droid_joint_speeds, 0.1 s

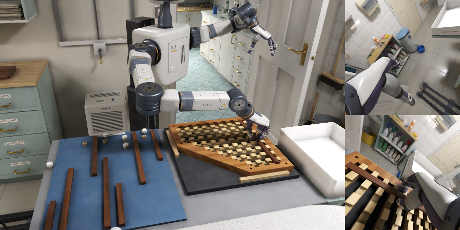R joints 77 45 -83 90 85 -46 -5, 628 -146 58, 4 7 -100, 68 73 8, 21, tips 15 28 124, 23 64 125, 6 64 124, -10 42 56, -22 42 50. L joints 105 71 -73 129 77 -100 70, 450 299 279, 1 0 -100, -96 -30 0, 96, tips 15 12 123, 21 -106 124, 4 -106 125, -13 -107 122, -28 -104 102. Torso joints 677. Base. Camera 921 -1163 700, -51 72 -48, 81 58 1

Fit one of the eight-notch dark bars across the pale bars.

[0.00, 0.00, 0.00, 0.00, 0.00, 0.00, 0.00, 0.77, 0.000, 0.000, 0.000, 0.000, 0.000, 0.000, 0.000, 0.000, 0.000, 0.000, 0.000, 0.000, 0.000, 0.000, 0.000, 0.00, 0.00, 0.00, 0.00, 0.00, 0.00, 0.00, 0.00, 0.000, 0.000, 0.000, 0.000, 0.000, 0.000, 0.000, 0.000, 0.000, 0.000, 0.000, 0.000, 0.000, 0.000, 0.000, 0.000, 0.000, 0.000, 0.00]
